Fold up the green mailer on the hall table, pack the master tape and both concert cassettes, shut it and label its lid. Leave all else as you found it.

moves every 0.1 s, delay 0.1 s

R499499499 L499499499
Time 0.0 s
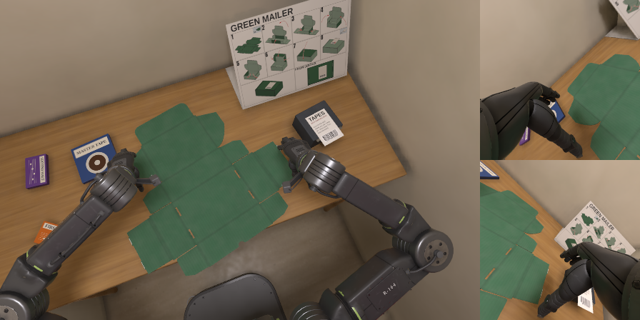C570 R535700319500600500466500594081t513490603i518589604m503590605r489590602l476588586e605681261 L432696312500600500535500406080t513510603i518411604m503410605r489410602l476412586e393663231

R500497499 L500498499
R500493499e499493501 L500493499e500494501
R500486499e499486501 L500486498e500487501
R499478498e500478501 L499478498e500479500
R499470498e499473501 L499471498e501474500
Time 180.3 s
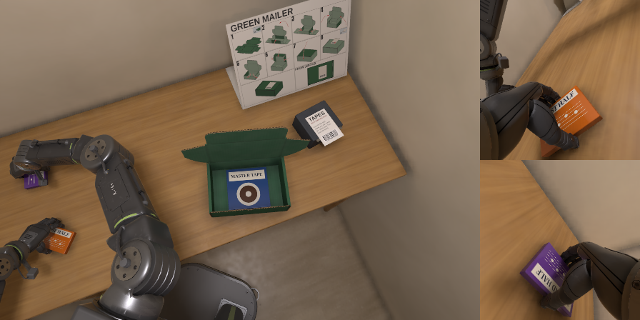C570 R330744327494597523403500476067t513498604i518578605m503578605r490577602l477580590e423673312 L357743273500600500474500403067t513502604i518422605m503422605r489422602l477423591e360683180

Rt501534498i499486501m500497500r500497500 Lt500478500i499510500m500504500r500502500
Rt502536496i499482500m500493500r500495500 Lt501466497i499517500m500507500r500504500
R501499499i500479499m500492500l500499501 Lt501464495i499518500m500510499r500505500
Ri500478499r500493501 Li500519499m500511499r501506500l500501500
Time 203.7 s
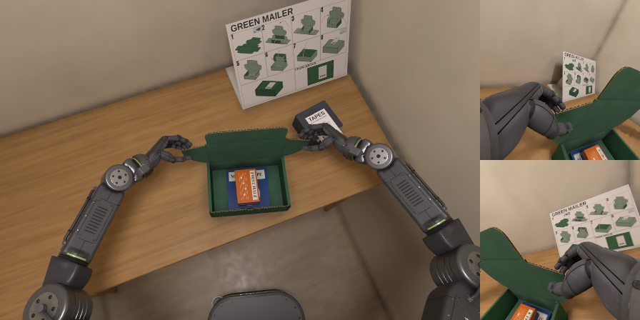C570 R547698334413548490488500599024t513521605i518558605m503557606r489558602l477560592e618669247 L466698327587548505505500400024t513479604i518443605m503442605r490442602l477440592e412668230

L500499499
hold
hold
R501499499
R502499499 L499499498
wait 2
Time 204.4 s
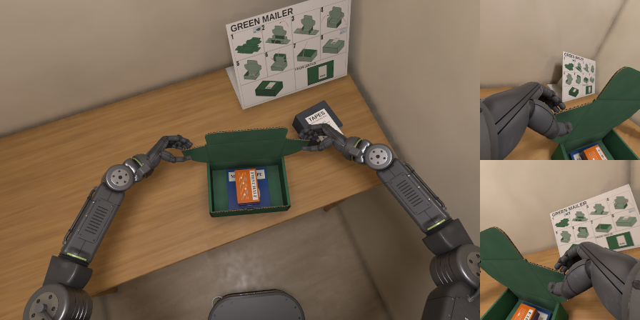C570 R547698334413548489488500599024t513521605i518558605m503557606r489558602l477560592e618669247 L465698327587548505505500400024t513479604i518443605m503442605r490442602l477440592e412668230

L500499499
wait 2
Rt500503500i500497500m500497500r500498500l500497500 Lt500497500i500503500m500503500r500503500l500503500
Rt500506500i500495500m500494500r500496500l500495500 Lt500495500i500505500m500505500r500505500l500505500
Ri500495500r500495500l500495500 Li500505500m500505500r500505500l500505500
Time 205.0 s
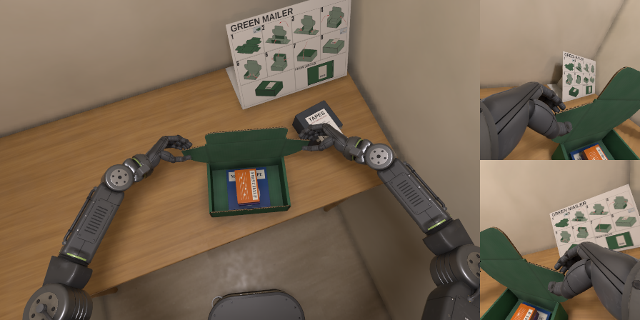C570 R547698334413548489488500599019t513524605i518555605m503555606r489556602l477557592e618669247 L465698327587548505505500400019t513477604i518445605m503445605r489445602l477443592e412668230

Rt500505500i500495500m500494500r500495500l500495500 Lt500496500i500505500m500505500r500506500l500505500
Rt500505500i500495500m500494500r500495500l500495500 Lt500496500i500505500m500505500r500506500l500505500
Rt500504500i500495500m500494500r500495500l500495500 Lt500496500i500505500m500505500r500506500l500505500
Rt500505500i500494500m500494500r500495500l500495500 Lt500496500i500506500m500506500r500506500l500505500
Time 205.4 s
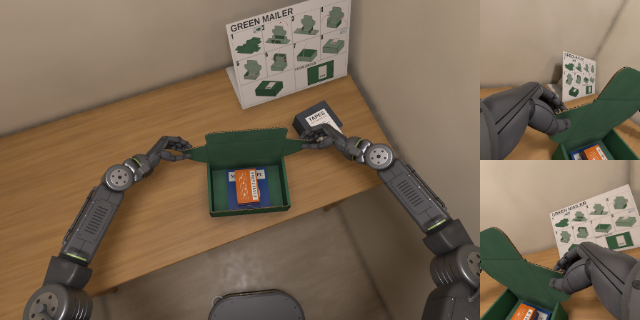C570 R547698334413548489488500599006t513530605i518549606m503547606r489550602l477551592e618669247 L465698327587548505505500400008t513472604i518451606m503451605r489452602l477449592e412668230

Rt500505500i500494500m500494500r500495500l500495500 Lt500496500i500506500m500506500r500506500l500505500
Rt500505500i500494500m500496499r500495500l500495500 Lt500496500i500506500m500506500l500505500
Rt500503499i500498499r500493500l500493500 Lt500495500l500504500
Rt501509496i499496498m501497498r500493500 Lt500495498i499503498m500501499r500502499l500506500
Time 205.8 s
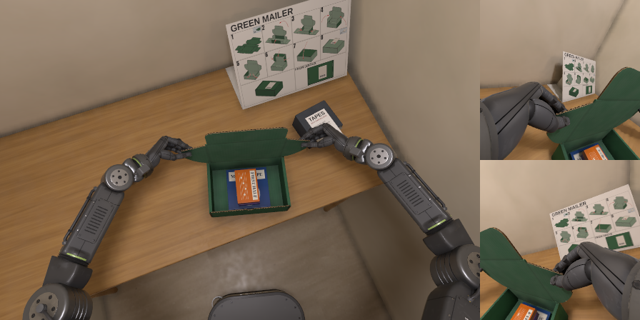C570 R547698334413548490488500599000t513532605i518544606m503544606r489545602l476546592e618669247 L465698328587548505505500400001t513470605i518456606m503456606r489457603l477455592e412668230

Rt502515494i499494497m501496498r500497499l501496500 Lt501489496i499505498m500502498r500503499
Rt502517493i499494497m501496497r501497499 Lt502484493i499506497m501503497
Rm500495498r501496498l501498500 Li500506497
Rr501497499l500499500 Lt501483493i500508497m500504498r501503499
Ri500494498 Lt501483494m500504499
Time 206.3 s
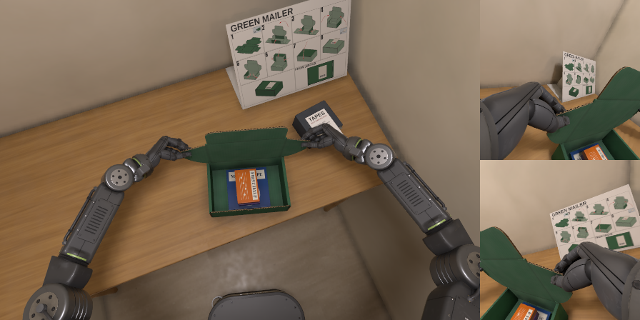C570 R547698334413548489488500599000t513533604i517544605m503544606r489543603l477540592e618669247 L465698328587548505505500400000t513469604i518458605m503457605r489458603l477460592e412668230

Rr501496498
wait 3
Le504509501
Le507519500
Le510527498
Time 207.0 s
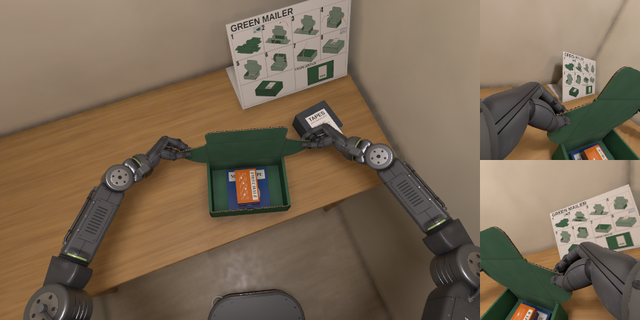C570 R547698334413548489488500599000t513532604i518544605m503543606r489542603l477540592e618669247 L465698328587548504505500400000t513469605i519459605m503458605r490459603l477460592e412668229

Le513531498
L501499498500500500500e516532499
Le519533500
L501499499e523534501
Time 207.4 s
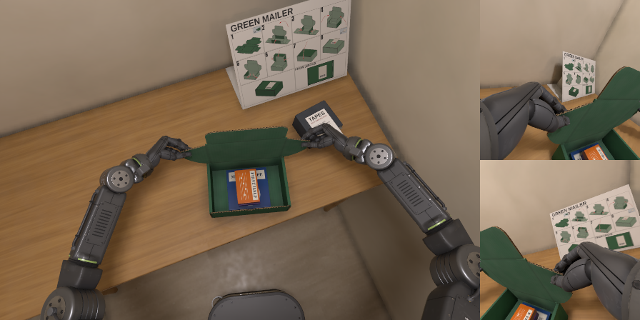C570 R547698334413548490488500599000t513532604i518544605m503543606r489542603l477540592e618669247 L465698327587549504504500400000t513469605i519459605m503458605r490459603l477460592e416679228

L500499499e527534502
Le531533504
Le528527504
Re495512499
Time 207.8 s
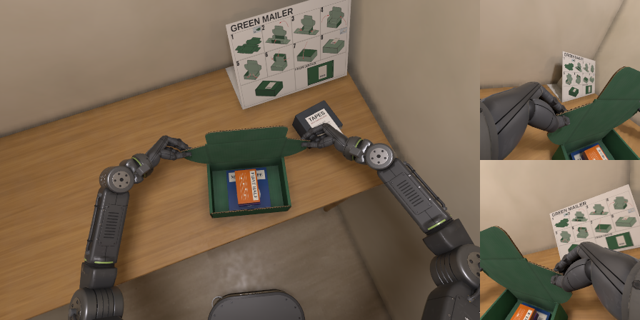C570 R547698334413548490488500599000t513533604i518544605m503543606r489542602l477540592e618669247 L465698328587548504504500400000t513469605i519459605m503458605r490459603l477460592e424689228

R499499498e492522497
Re489529496 L500499498
Re486532495
Re482534495
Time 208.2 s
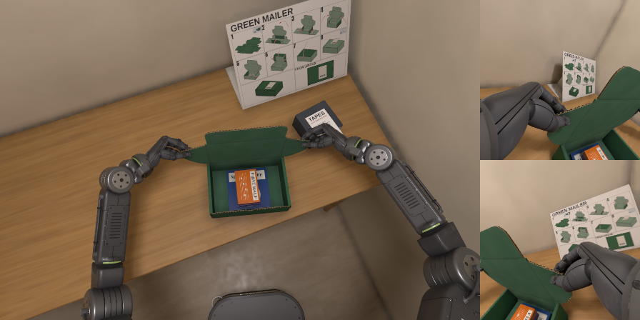C570 R547698334413548489488500599000t513533604i518544605m503543606r489542602l477540592e616676246 L465698327587548504505500400000t513469605i519459605m503458605r490459603l477460592e426691228

Re479535495
Re475535496
R500500498500502500500e474533495 L501499498500499500500
R501502494500508500500e487528488 L501501494500493500500e500509491
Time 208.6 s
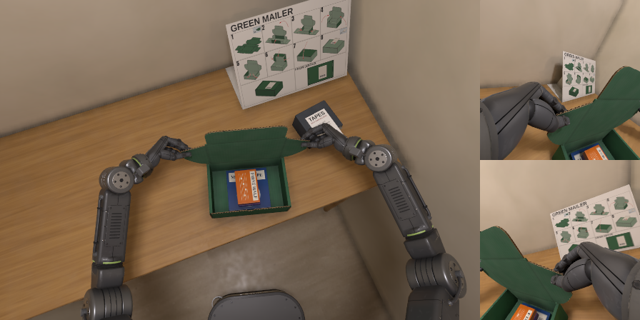C570 R547698334413548489488500599000t513533604i518544605m503543606r489542602l477540592e612684244 L465698327587548504505500400000t513469605i519459605m503458605r490459603l477460592e426692228

R501503488500514499500e502522480 L502503488500486500500t502482493i498507497m500502499e496516480
R500504483500519499500e515516475 L504503483500481500500
R498504481500522500500t500515495i499495498 L506503481500479500500
R495504481500522500500 L508503482500478500500
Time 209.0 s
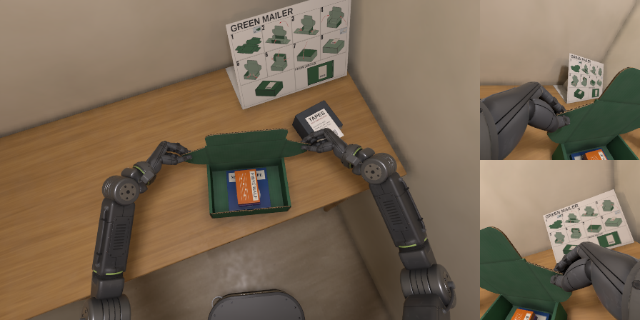C570 R547698331413550505506500600000t513532605i518543605m503543606r489543603l477540592e612693237 L466698324585549519522500402000t513469605i517459605m503458605r489458603l477460592e423696221

R493504481500522501500 L511503483500478499500i500505498
R491504480500522501500 L513503483500478499500
R489504480500522501500 L515504482500478499500
R486504479500523501500 L518504482500478499500
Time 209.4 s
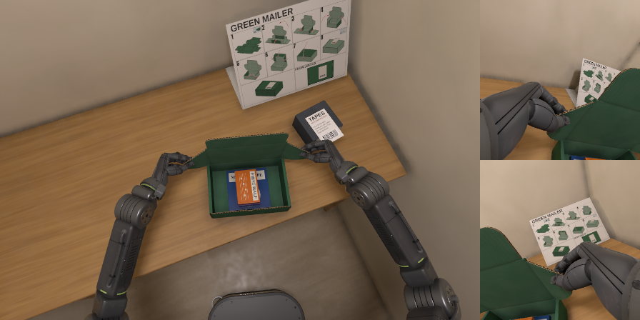C570 R546699326416549523526499597000t513532605i517543605m503543606r489543603l477540592e614697231 L467699320579549536542500409000t513469605i518459605m503458605r489458603l477460592e423701214

R484505478500523501500 L521505482500477500500
R482507477499523501500 L523506481500477500500
R480508477499522501500 L525507481500478500500i499508497
R476508479499520501500 L529508483500480499500
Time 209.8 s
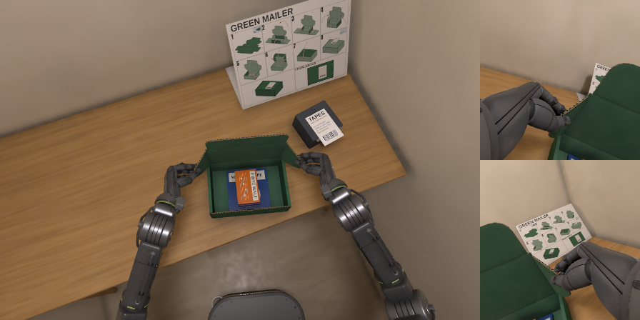C570 R542700319426549546552499586000t513533605i517545606m503544606r490541602l477540592e602710223 L472700313566549557565501424000t514469605i518456606m503457605r490460602l477460592e436713207

R474509481499517500500e457523487 L531508486499483499500
R475511482499512499500 L530510487498488500500t500484494i498512496m501506498
R479515481498507498500t500516494i499489496m501492496r500499499 L526513486497493501500
R484519480497503498500 L520518484496498502500e513507488
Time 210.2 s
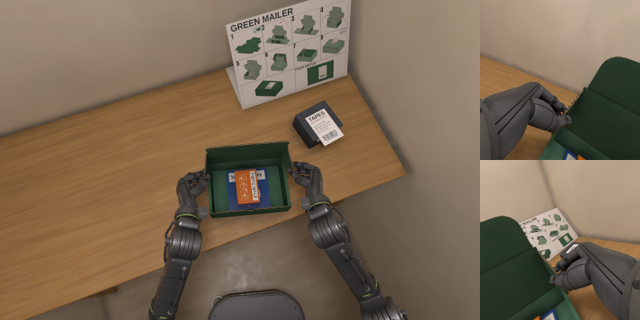C570 R537702314435549558566498575005t515532605i517551607m503549608r490540601l477540592e591717218 L479702309555549568577501437005t517470605i519451607m504453608r490461602l477460592e450719203

R490520481496500498500 L514520484496500502500e503505485
R492517486 L510517488e499503489
R494512492497497499500 L508512494497503501500
Lt498480493m500507496
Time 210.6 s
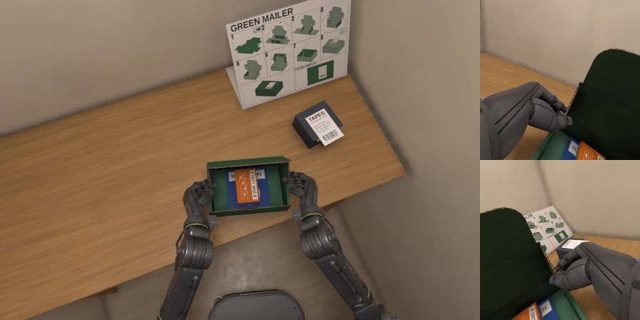C570 R536706309438552559568498573006t515532605i517552607m503549608r490540601l477540592e589719214 L481706304552551568579501439007t517472605i519450607m504454607r490461602l477460592e451721200

hold
hold
Lm500504498
R495504500 L505505501
R495509496498497500500 L505510498498503500500
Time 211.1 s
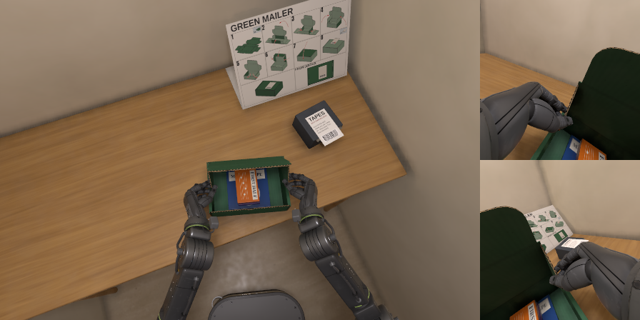C570 R536707308438553558568498573006t514531605i517552607m503549608r490540601l477540592e590719214 L481707304552552567579501438006t517472605i519450607m503456606r490461602l477460592e450721199

R496515492497497499500 L505516494497503501500
R497521489496497498500 L505521491496502502500
R497523488496497497500 L505523489496502502500
R498523488496497497500 L504524489495502502500
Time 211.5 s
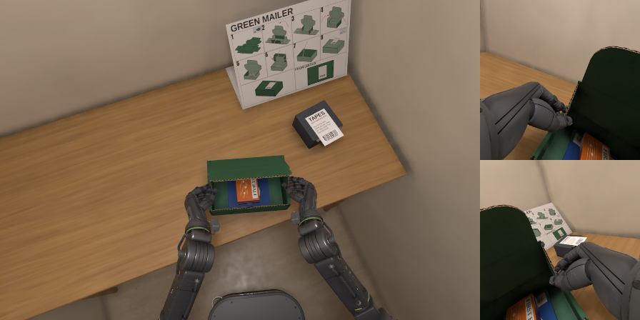C570 R536711306439555557568499573006t514531605i517552607m503548607r490540601l477540592e590720210 L481711302551555566579501438005t516471605i519450607m503456606r490461602l477460592e451722196

R499523489496497497500 L503524489496502502500m500502499
R499524491e508500490 L502525491496503502500
R500524492 L501525493
R499518494t502517494m500492497 L501519495t501480492m500500501
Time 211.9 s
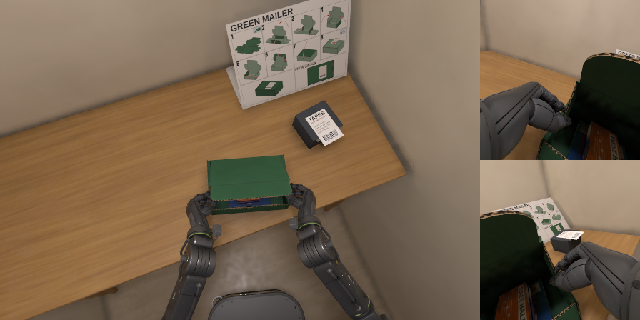C570 R536718303440558555567499574006t513531605i517551607m503547607r490540601l477540592e591720207 L481717299551558564578500438004t515471605i519450607m503457605r490461602l477460592e450722192

R499511496
hold
Rt502517493i500485495m501493497r500502501
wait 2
R498503499t500509498i500492498m500497499r500501501 L502503500t500490497i499509498
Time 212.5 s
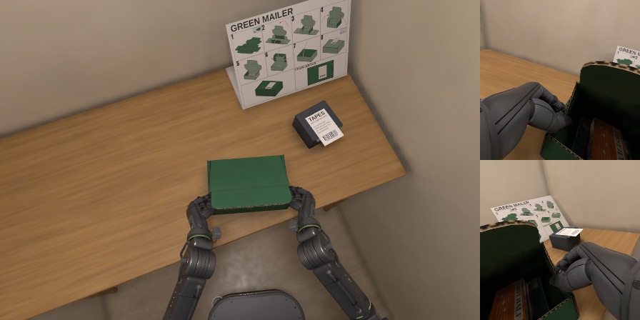C570 R537720303440558555567499574005t514531605i517551607m503547607r490539600l477540592e592720205 L481720298551558564578501437004t516470605i519450607m503457607r490461601l477460592e450722190

R499502499t499500500i499500500m499500500r499500500 L501502500t499500500i500499500
R499501499t500499500i500501500m500501500r500501500l500501500 Lt500501500m500499500r500499500l500499500
R500500497t500499500i500502500m500502500r500502500l500502500 L500500498t500501500i500499500m500498500r500498500l500498500
R504498485t500499500i500502500m500503500r500504501l500503500 L498499486t500501500i500499500m500497500r500497500l500497500
R509496473t500498500i500503500m500504500l500503500 L495497472t500502500i500498500m500496500r500496500l500496500e488499477
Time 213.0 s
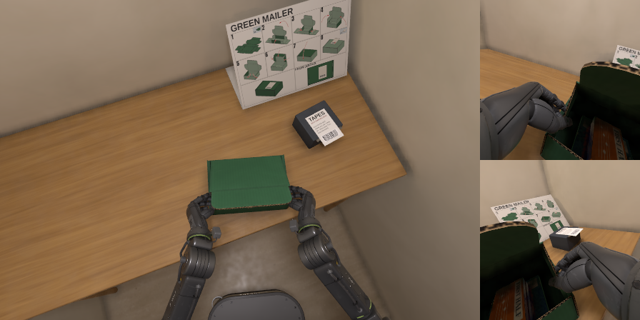C570 R537720302440559554567499575010t514528605i517553607m503548607r491539600l477541592e593720205 L481720298551558563577500437008t516473605i519448608m503455607r490461601l477459592e449722189

R518495465t499492499i500505499m500509499r499514501l499513501 L488495463t499507499i499493498m500490499r499487501l500490500e481497468
R526493466500499500500t499494499i500503498r500510501l500513500 L480493462t498506499i498493497m500490499r500489500l500487500
R533493471t499496499i501501498m501504498r500508501e537488474 L471493466t497503499i499497498r500488501l500490500
R535493477t499500500i501499499r500505501l501505499e539485477 L468494472t498500500l500493500
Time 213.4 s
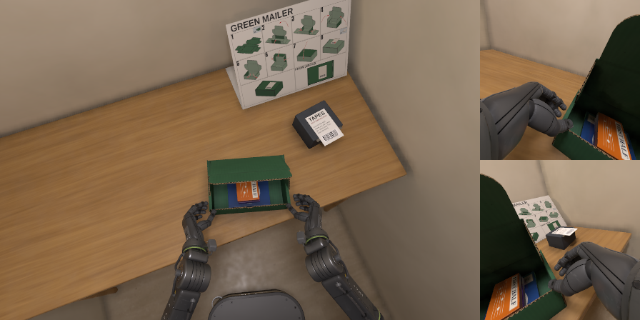C570 R541719294439559554566500575020t514523605i517557606m503555606r490550601l476551593e598720198 L478719289552559562577500436020t515478605i518443606m503447606r490450601l477450592e445722182

R527495485l500504500 L475495481t498499500i500503500
R515497491 Lt499499500r499499500
L495498495
Rr500501500
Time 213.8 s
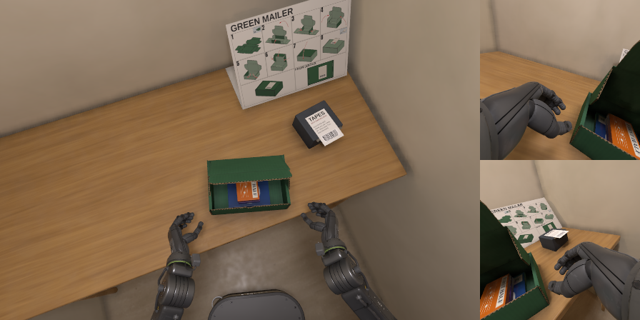C570 R551717288439559553566500575020t513523605i518556605m504556605r490555602l477558592e609716192 L469717282552559562577500436021t513478605i518444605m503444606r490444602l476443592e437719174

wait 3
L500500499
hold
L499501499
hold
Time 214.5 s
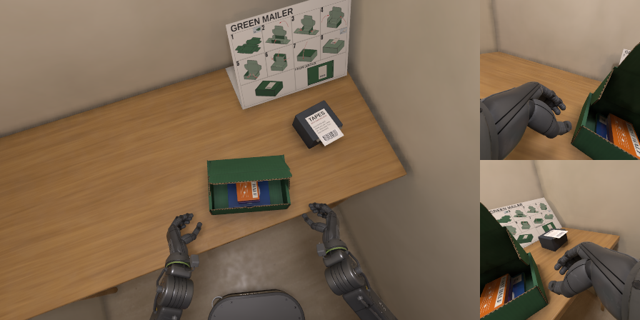C570 R551717288439559553566500575020t513523605i518556605m504556605r490556602l477558592e609716192 L469718282552559562577500436020t513477604i518444605m503444606r489444602l476443592e437719174

hold
hold
hold
R499506520505487506500t500494499i500505500m500505500r500506500l500505500 L497476500505508508500t500505500i500494500m500495500r500494500l500494500
R497513542510476514500t500489499i500511500m500511500r500510500l500511500 L493453501509517516500t500511500i500489500m500489500r500490500l501490500e454476517
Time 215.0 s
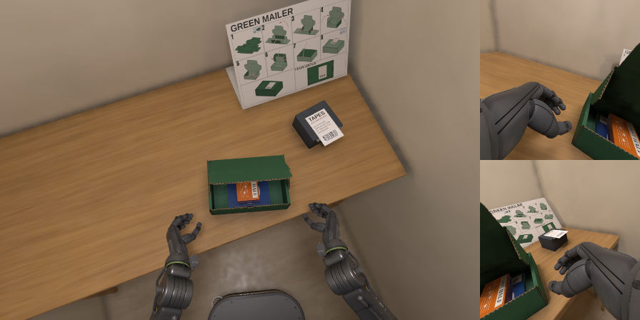C570 R551717288439559553565500576021t513523605i518556605m504556605r490556602l477558592e609715192 L469718281552559562577500436021t513477604i518444605m503444606r489444602l476442592e436718174

R499518558517477525500t500489500m500511500r500510500 L490434502511524526500t500516500i500484500m500487500r501487501l500484500e434460527
R500518558520485533500i500507500r500507500l500507499 L490428503511527532500t500518500i500483500m500485500r500484500l500483498e427447533
R493514540516494528500 L491426503511526535500t500515500i500486500m500485500r500485500l500487497e431439537
R483510519 L494426503511525536500r500489500
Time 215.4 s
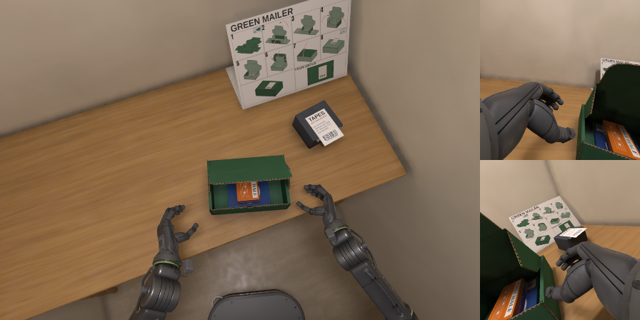C570 R549722305416532544547500588043t513512605i518567605m504567605r490567602l476569592e611713201 L466699283549566557556526421056t513495605i518425606m503428606r489427602l476423591e415705183

R474507504 L505428506510523530500r500494500
R472505499 L519434512508522522500
R478506498 L537448520504521513500
R488507499 L552462526499522507500
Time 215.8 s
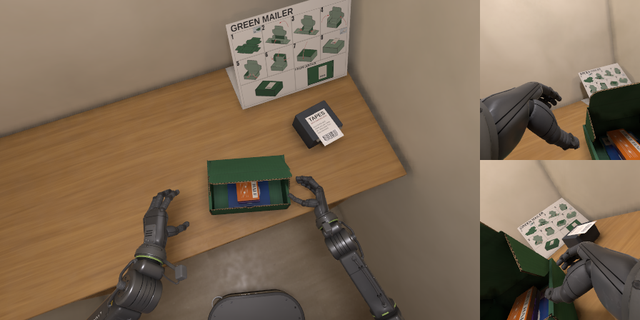C570 R541724307413521545546499589044t512511605i518568605m504568605r490568602l476570591e602718201 L468678285541574553524547415069t513502605i518420605m503420606r489419602l477419589e406690199

R496506499 L562473530496522506500
L568478531494522508500
L572480530493520512500e542474579
L574481530493519515500e540456576
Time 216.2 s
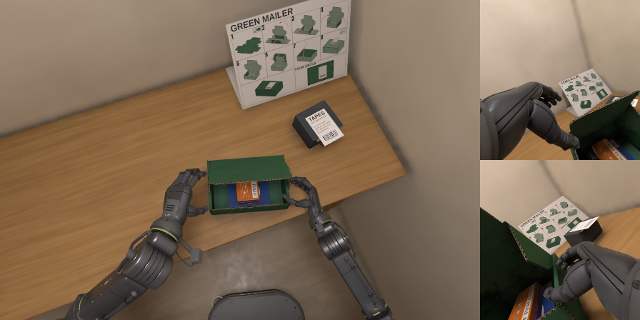C570 R539726307413521545546500589044t514511605i518568605m504568605r490568602l476570591e601718200 L486669294545580540500544410069t513502605i518420605m503419606r489419602l477419589e416686223

L574481530494517519500e540439572
Rt497500499 L573481530496514522500e542426565
L573482529498511524500e551420558
L569484529500508524500e555420547
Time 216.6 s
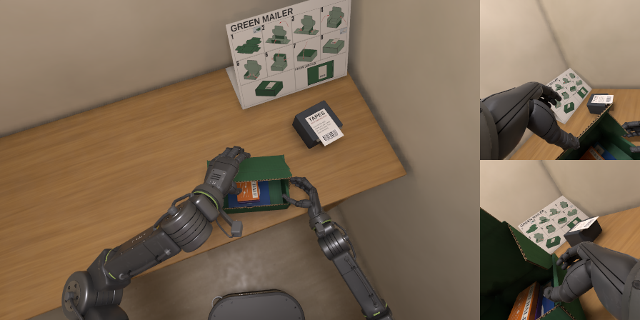C570 R539726307413521545546500589044t515511604i518568605m504568605r490568602l476570591e601718200 L508664304534590526476535410069t513502605i518420605m503419606r489419602l477419589e429666244

Rt496499500 L550494530501505518500e545438531
L527507530501502511500e529467516
Rt495499500 L509519527e517494507
L500528523e508510502
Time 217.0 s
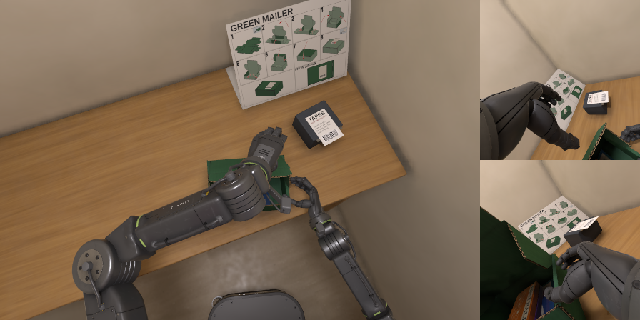C570 R539726307413521545546500589044t514511604i518568605m504568605r490568602l476570591e601719200 L523663312518595524465529411069t513502605i518420605m503419606r489419602l477419589e440652252

Rt495500500 L499534518e505520500
Rt495500500 L499538512e504525499
L500539506
L500538501
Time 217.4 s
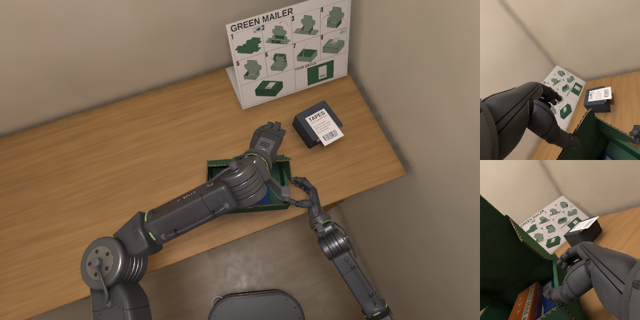C570 R539726307413521545546500589044t513511604i518568605m504568605r490568602l476570591e601718200 L523672318517595525464529411069t513502605i518420605m503419606r489419602l477419589e442656252

L500528499
Rt495500500
hold
R500501499
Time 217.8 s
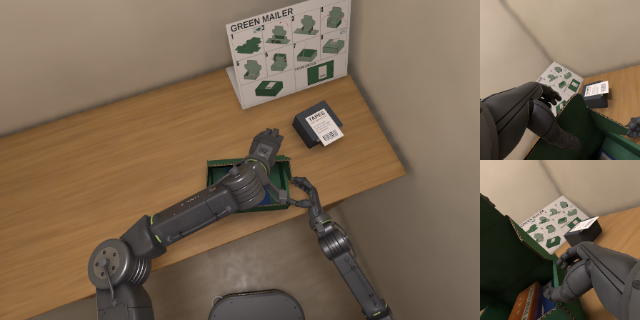C570 R539726307413521545546500589044t513511605i518568605m504568605r490568602l476570591e601719200 L523683319517595525464530411069t513502605i518420605m503419606r489419602l477419589e442662251

Rt495500499
hold
L499499497
L499499489
Rt494500500 L499498478
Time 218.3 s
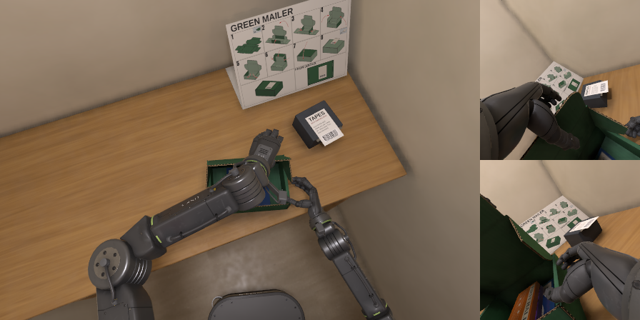C570 R539726307413521545546500589044t513511604i518568605m504568605r490568602l476570591e601719200 L523683318517595525465530411069t513502605i518420605m503419606r489419602l477419589e441663251

L499497470
L499497467
L500501469501500500500
Rt494500499 L501505472502500500500
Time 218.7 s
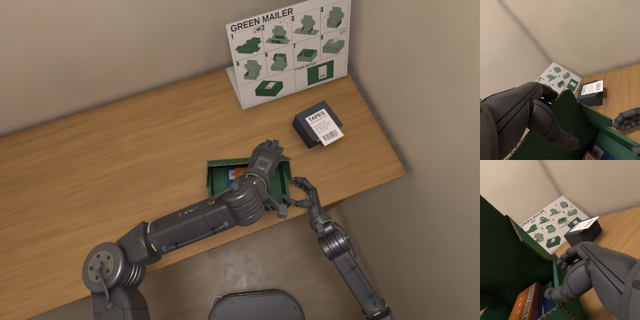C570 R539726307413521545546500589044t513511605i518568605m504568605r490568602l476570591e601719200 L523682310517595525465530411069t513502605i518420605m503419606r489419602l477419589e439664250

L501509475503500501500
L501511476504500501500e494508495
L502512477504500501500e494509495
L502514477504500500500i500502500e494510494
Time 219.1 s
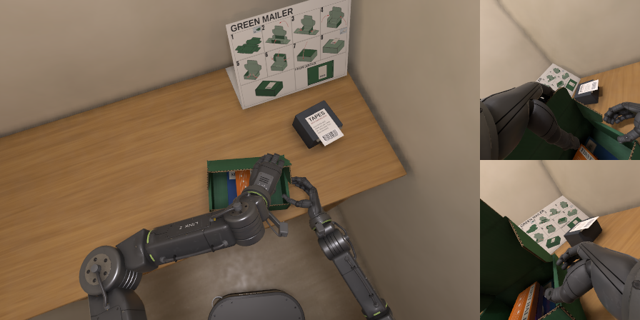C570 R539726307413521545546500589045t513510604i518568605m504568605r490568602l476570591e601719200 L523685302517594530465534413071t513502605i517416605m503419606r489419602l477419589e436667248

L502515478504500500500i500504501
L502516479504501501500i500507502
L502518479504501501500
L502519480503501501500i501511502m501504500
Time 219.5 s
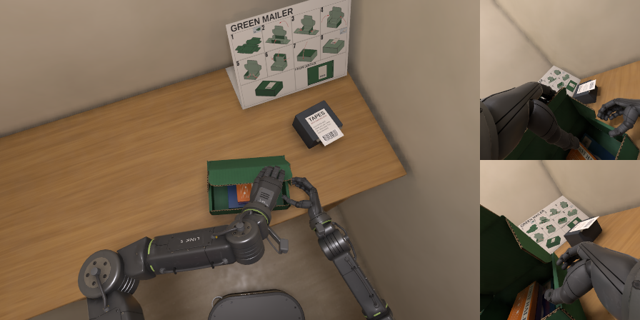C570 R539726307413521545546500589046t512509604i518568605m504568605r490568602l476570591e601718200 L523689296517592535465539415075t513502605i517413604m503416605r489419602l477419589e434670246

Rt495503500 L502521480503500501500i501512502m501505500
Rt495504500 L502520482503500501500i501512502m501506500
Rt495506500 L502516486i501511501m501507500
L501510492m501507500
